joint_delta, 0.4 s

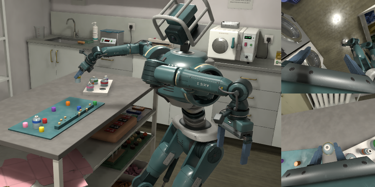R joints 79 105 -85 98 -112 52 40, 385 -676 134, 49 -40 -77, -62 -78 0, 36. L joints 109 13 79 112 70 89 53, 164 571 203, 0 0 -100, 0 -100 0, 110. Torso joints 384. Base. Camera 817 1320 706, -38 -87 -32, -92 39 4

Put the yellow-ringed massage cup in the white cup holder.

R504575474428568456412488 L499500502501501499500500 T501 B500500500
